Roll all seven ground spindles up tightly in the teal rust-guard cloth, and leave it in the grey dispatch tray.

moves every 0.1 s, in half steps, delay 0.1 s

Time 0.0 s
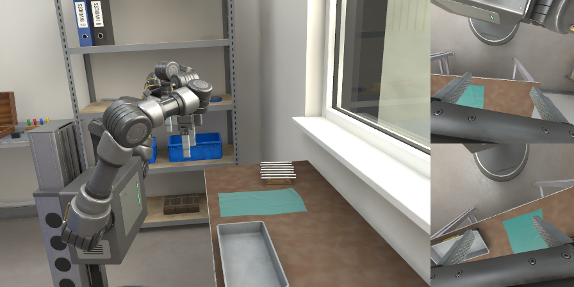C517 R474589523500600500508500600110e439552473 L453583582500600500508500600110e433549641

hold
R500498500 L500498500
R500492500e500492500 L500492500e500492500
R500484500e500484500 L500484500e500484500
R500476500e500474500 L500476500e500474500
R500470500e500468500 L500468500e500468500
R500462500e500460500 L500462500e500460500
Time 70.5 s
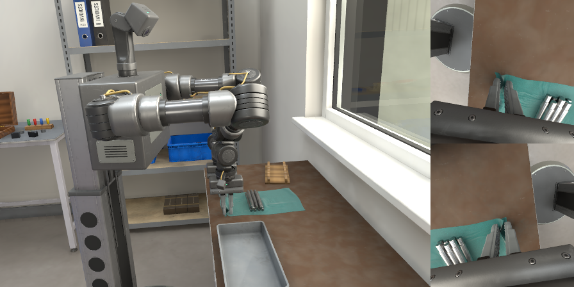C517 R503647522501600500400501496003e519545473 L499647557500600500600500504005e530547599

R509506499 L510506501500500500495
R509506499500500500495 L510504501
R509506499 L510504501
R509504499 L508506502
hold
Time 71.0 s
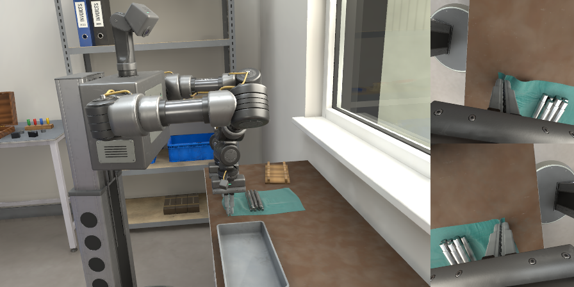C517 R504647522501600500400501496002e519545472 L501647557500600500600500504002e530547600

hold
hold
R502498499 L504498500
R503490501 L504490500
R505478501 L506476499
R508466502 L509462499
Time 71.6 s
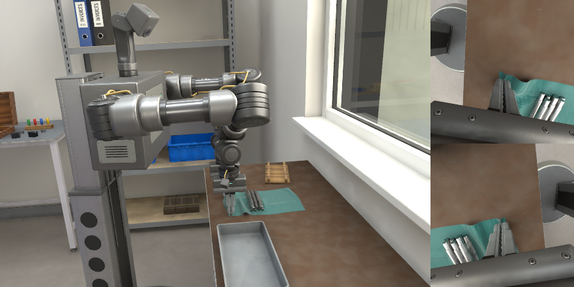C517 R505645522500600500400500496002e519543472 L502645557500600500600500504002e530545601

R514458501 L514452501
R521454500 L522450501
R529456502 L532452503
R534458503 L538456501
R539464503 L542462501
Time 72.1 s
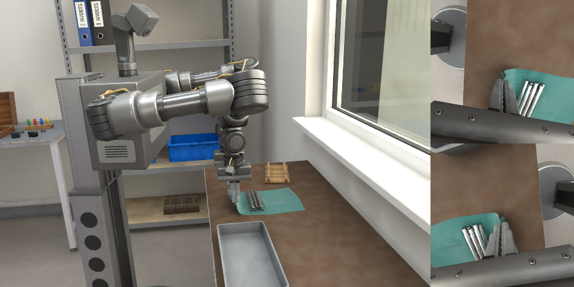C517 R511634522500600500400500496002e517534470 L508633557500600500600500504002e529534606

R543470503 L548468502
R549478501 L554476501
R552486502e497486502 L557484502e496482514
R552496502e499492505 L558496504
R552504502 L558504504
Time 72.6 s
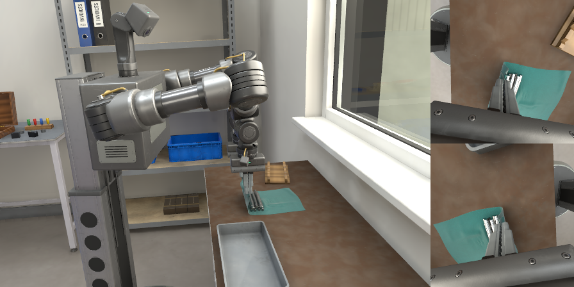C517 R523629523500600500400500496002e517530470 L522627557500600500600500504002e528529611

R549514501 L555516503
R546522503 L552524502
R540530502 L545534502
R533536502 L538540501
R523538500 L526542501
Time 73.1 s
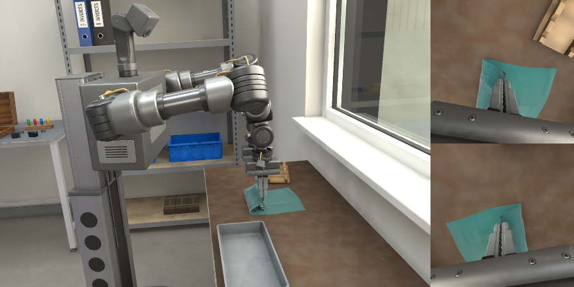C517 R534635523500600500400500496002e518535472 L534634558500600500600500504002e530535611

R516536500 L516540500
R509528499 L509532499
R504518500 L504522500
R501510502 L503510501
L500504500
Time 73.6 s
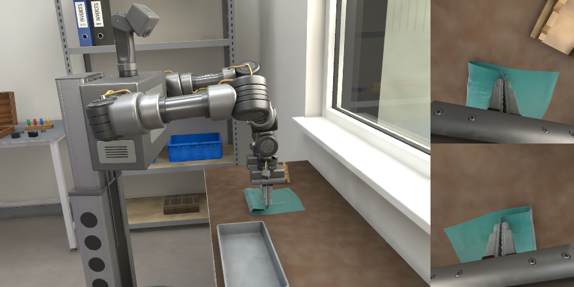C517 R537641523500600500400500496002e519540474 L537641558500600500600500504002e530541610

hold
hold
R500500500500500500514 L500500500500500500514
hold
hold
hold
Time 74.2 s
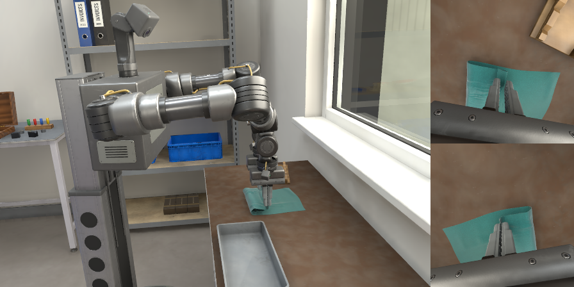C517 R537641523500600500400500496015e519540474 L537641558500600500600500504016e530541610

hold
hold
R504500500 L504500500
R514502501 L513502499
R529504502 L526504501e499496491
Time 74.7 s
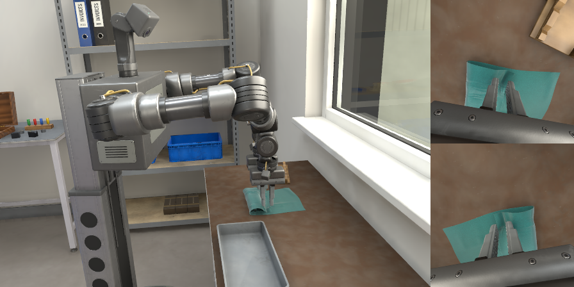C517 R537641523500600500400500496016e519541474 L537641558500600500600500504016e530541610

R543504503 L540504505
R560500504500500500508 L555500507500500500508
R571496507e501500541 L563496510
R578494510 L568494509
R579496509 L566496510
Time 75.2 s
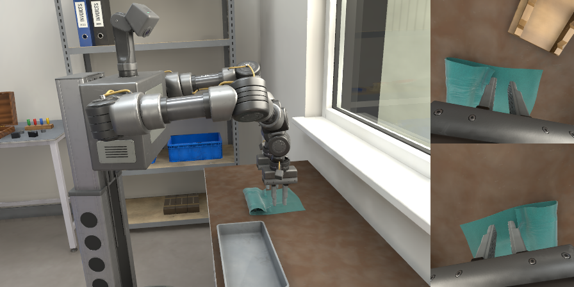C517 R551641525500600500400500496024e519542483 L550641559500600500600500504024e530540608

R570498508 L559500510
R554500506 L548502507
R536500502 L530502504
L513500502
hold
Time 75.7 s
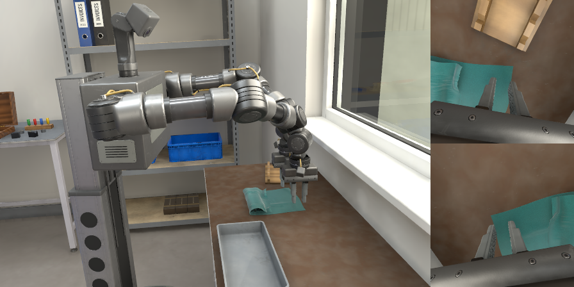C517 R565641526500600500400500496024e519545493 L561641561499600500600501504024e530542605

R498500501
hold
R500502500
R500508500 L501508502
R500516500 L503514501
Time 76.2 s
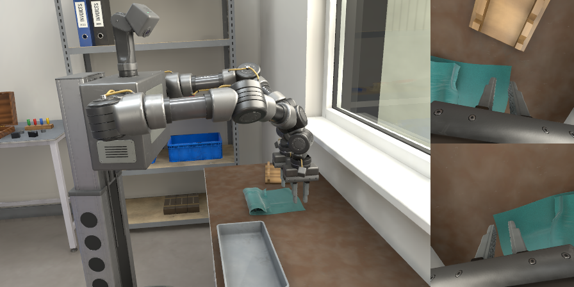C517 R565641526500600500400500496024e519546493 L562641561500600500600500504024e530542605

R500522500 L502520499
R500522500e498524501 L502520499
R500518500e500524500 L500518500
R498512501 L498514501
R500504500
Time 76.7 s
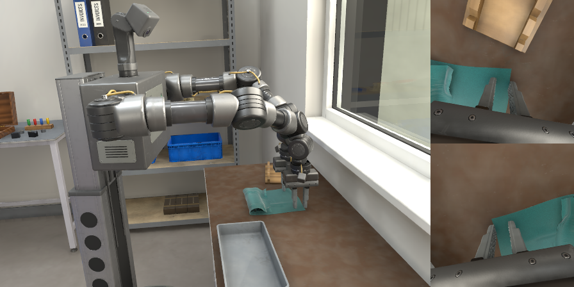C517 R565646526500600500400500496024e519551493 L562646561500600500600500504024e530546604

hold
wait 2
R500502500 L502502499
R500504500 L500504500
R500506500
R500508500 L500506500
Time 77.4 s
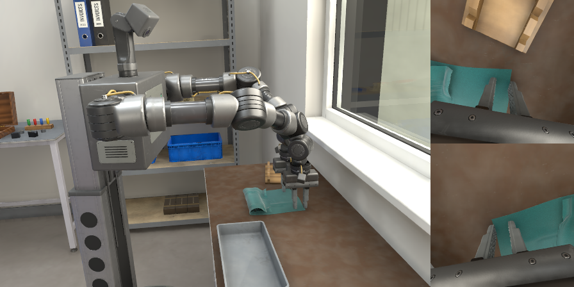C517 R565646526500600500400500496024e519551493 L562647561500600500600500504024e530546604

R497508499500500500490 L499508498500500500490
R496508500500500500490 L495508499500500500490
R493508500500500500490 L493508500500500500490
R493508500500500500493 L493506500500500500494
R493508500500500500493 L491508501500500500493
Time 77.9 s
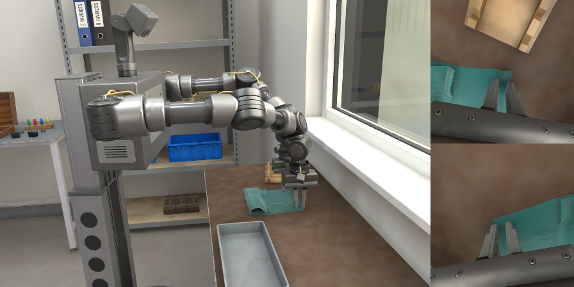C517 R564646526501600500400501496011e519551492 L561647561500600500600500504014e530546605

R492508498 L491508501
R492508498500500500495 L491508501501500502495
R490506499 L491508501
R493508500 L492508502
hold
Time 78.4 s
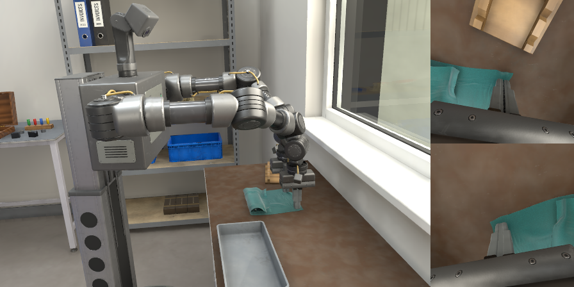C517 R562646526501600500400501496000e519550490 L559647561500600500600500504001e531546606

hold
hold
R499506498 L498506501
R499500498 L498500501
R500494500499500503533 L500492500500500500532
R502490499 L498490501
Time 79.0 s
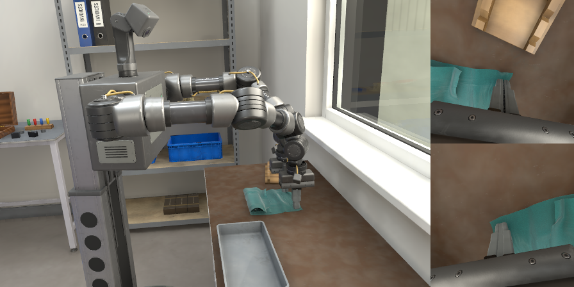C517 R562646526501600500400501496000e519550490 L559647561500600500600500504001e530546606

R502490499500500500500 L496490500
R499492498 L491492501
R499494498 L493494500
L496496500
R500498500
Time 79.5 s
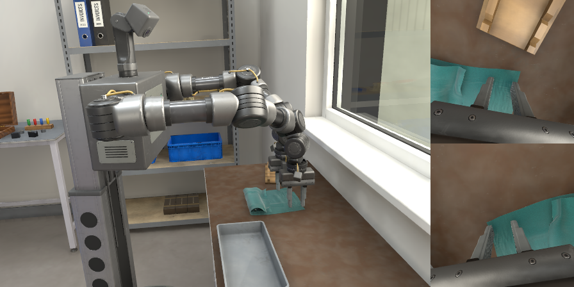C517 R562644526500600500400500496033e519548489 L558644561500600500600500504033e530544607

hold
hold
hold
R503502501 L506502499
R507504500 L512504500
R510508501 L514508501
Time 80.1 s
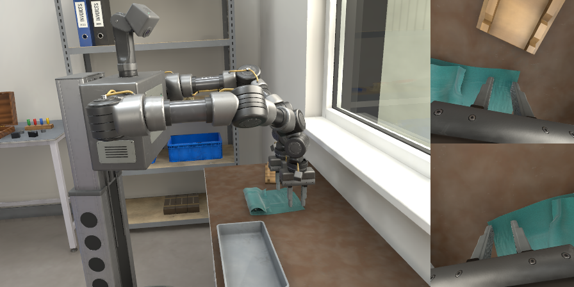C517 R563645526500600500400500496033e519549490 L559645561500600500600500504033e530544607

R507510500 L513510502
R505510501 L507510500
R503508501 L504506500
L502504499
hold
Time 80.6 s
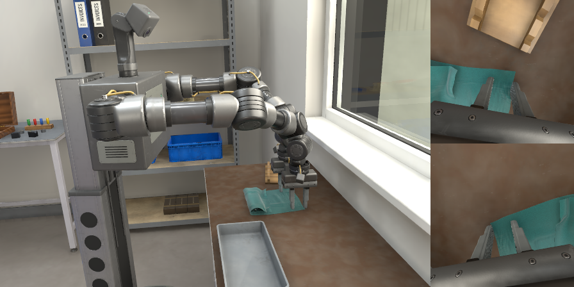C517 R564646526500600500400500496033e519551492 L560647561500600500600500504033e531546605

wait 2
L500502500
R500504500 L500504500
R500506500 L500506500
R500508500
R497508499500500500491 L498506501500500500492
R495508499 L496508500
R495508499500500500490 L493508500501500502490
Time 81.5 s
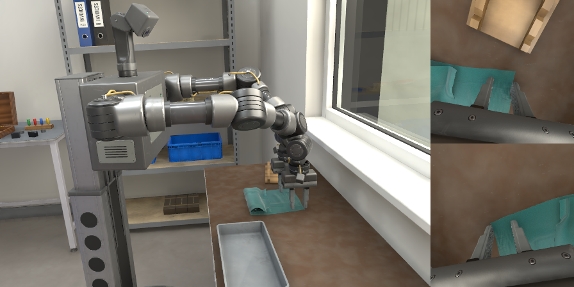C517 R563647526500600500400500496024e519551491 L560647561500600500600500504025e531546606

R495508499500500500497 L496508500
R496508500500500500497 L496508500500500500492
R493508500 L493508500
R493508500500500500490 L491508501500500500496
R493508500 L491508501
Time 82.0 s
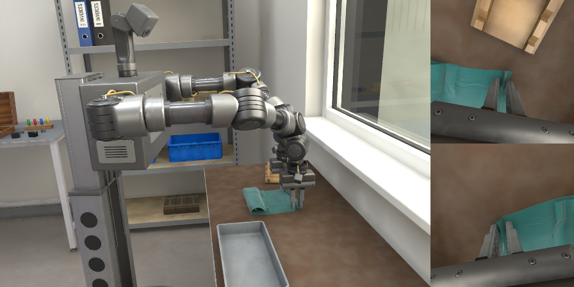C517 R562647526500600500400500496011e519550490 L559647561500600500600500504010e531546606

R493508500500500500496 L493508500500500500497
R493508500 L493508500
R495508499500500500495 L493508500501500502495
R493508500 L491508501
R493508500
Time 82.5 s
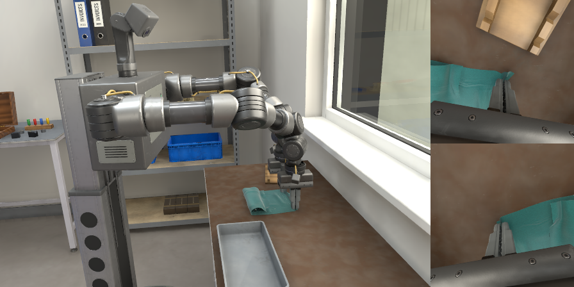C517 R560646526501600500400501496002e519550488 L557647561500600500600500504002e531546607

L496508500500500500500
hold
hold
R497496499 L496498500
R493482500 L493482500
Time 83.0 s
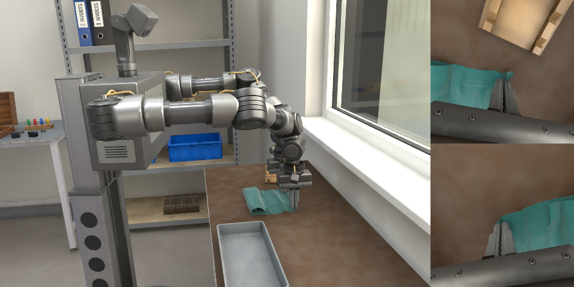C517 R560646526501600500400501496002e519550487 L556647561501600500600499504002e531546607

R488456500 L488460500
R478436499 L479442500
R464424498 L467430498
R452426498 L457430497
R442432496 L447436496e492448518
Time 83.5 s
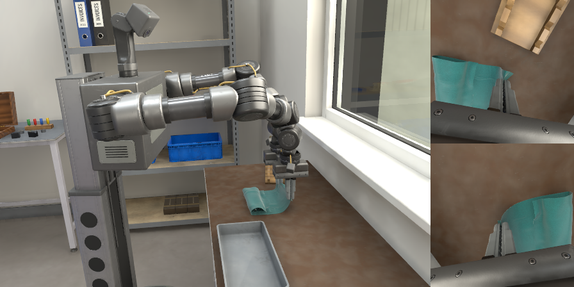C517 R554633526501600500400501496002e519538480 L551634561501600500600499504002e530536612

R431440496 L436444498
R422452497e491458464 L427456498
R415466496e491466468 L420470498
R412484496e490466478 L420486498
R411502494e492474486 L419502496
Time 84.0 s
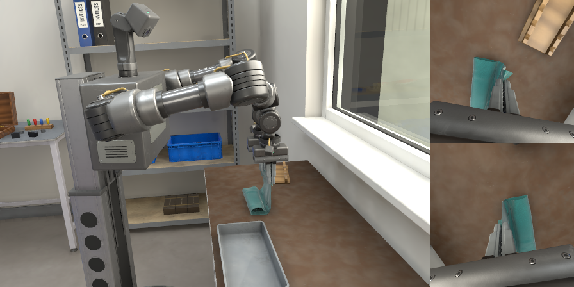C517 R535621525501600500400501496002e516528471 L534623560501600500600499504002e528528615

R412524496 L419522496
R419540496 L424536496
R431558496 L438552497
R445568497 L452560498
R462574499 L467566498
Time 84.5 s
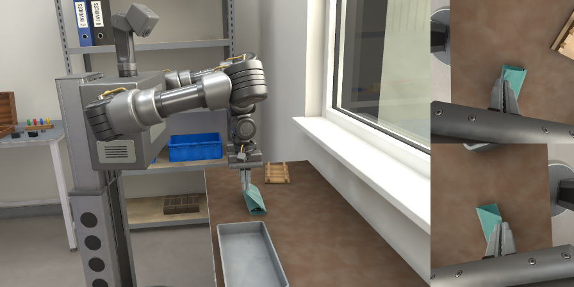C517 R516630524501600500400501496002e517534470 L516631559500600500600500504002e530536611

R477568500 L479562500e505548485
R491556501 L491550501e504536491
R497538499e503542501 L497534499
R500518500e502522499 L500516500
Re500512500
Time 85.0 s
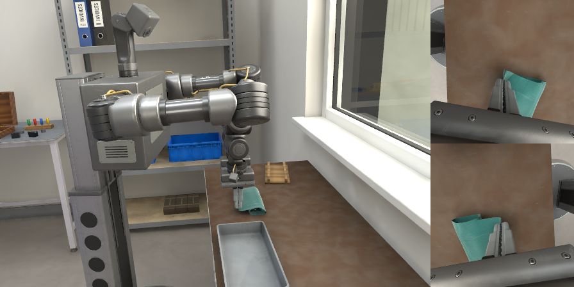C517 R511644524500600500400500496002e519546471 L512643559500600500600500504002e531545608

hold
hold
hold
hold
R499500498500500500514 L500500500500500500514
hold
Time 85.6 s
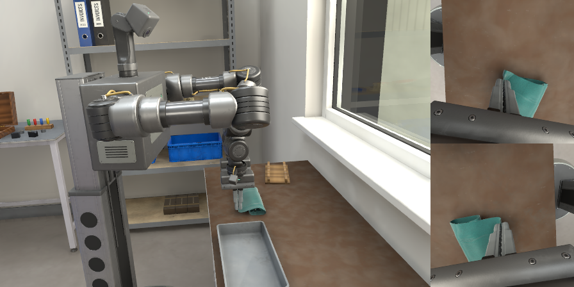C517 R512644524501600500400501496002e519546471 L512643559500600500600500504002e531545608

hold
hold
R498502501 L497500499
R491504501 L490502499
R482504501 L483506498
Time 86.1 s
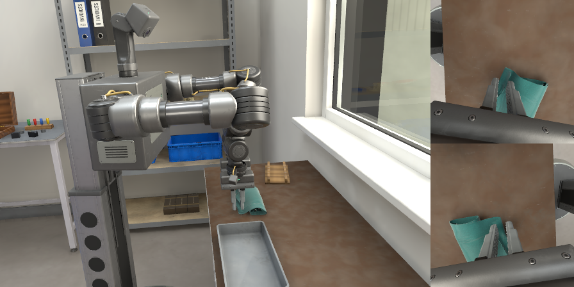C517 R511644524501600500400501496016e519546471 L512643559500600500600500504016e531545608

R474502499 L474506499
R468500497 L472502500
R472488500 L478486501
R480474502500500500532 L491470508500500500512
R498466508 L512456525
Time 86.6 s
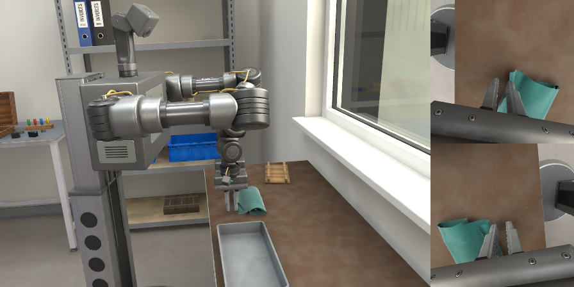C517 R505643524501600500400501496016e519545472 L506643559500600500600500504016e530544607

R512470514498500501540 L530452543500500500527
R527474523498500501540 L545448562
R539482528500500500537 L553450571500500500524e484450592
R551488535 L557454575e479454595
R558492540 L561458578500500500511e474464594
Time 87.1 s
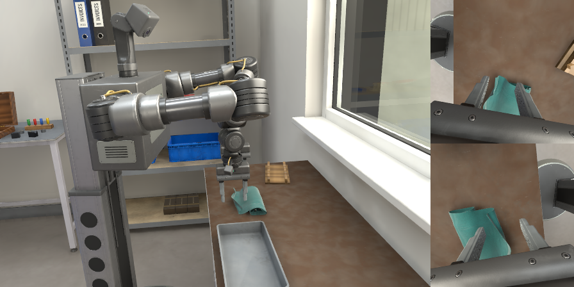C517 R511637529501600500400501496079e519540476 L515630572501600500600499504054e528532627

R560496544 L560462576e470470589
R560500544 L556466574501500502505
R554502538500500500500 L545474562
R542504529 L533482545
R522504515 L517490522
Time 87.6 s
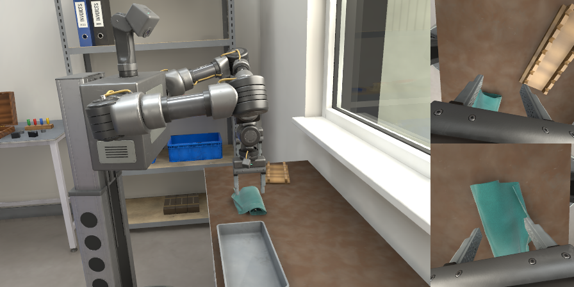C517 R525636539500600500400500496080e519541485 L529622590500600500600500504070e521527645

hold
hold
hold
hold
R500512500e500502507
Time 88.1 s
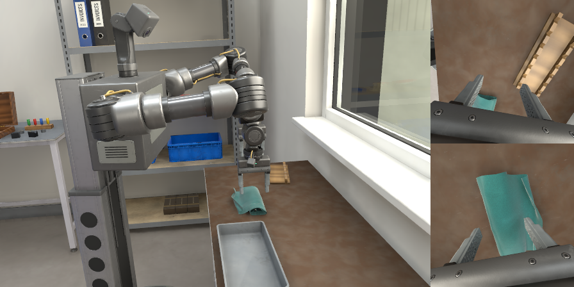C517 R527637540500600500400500496080e519541486 L531621592500600500600500504070e521527646

R500524500 L500500500
R500536500
R500540500
R500536500
R499526498
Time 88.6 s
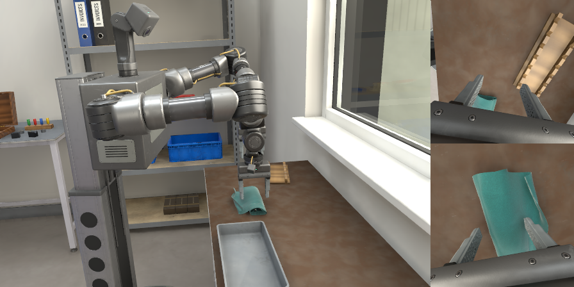C517 R527644540500600500400500496080e519546487 L531621592500600500600500504070e521527646

R500514500
hold
hold
R500500500500500500460
R500500500500500500460
R500500500500500500460
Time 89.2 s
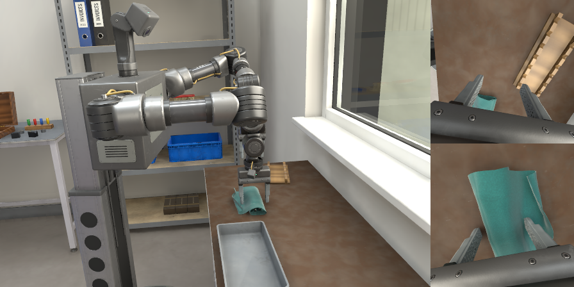C517 R527646540500600500400500496080e519548487 L531621592500600500600500504070e521527646

R500500500500500500460
R500500500500500500460
R500500500500500500490
R500504500501500502490
R499504498499500510490
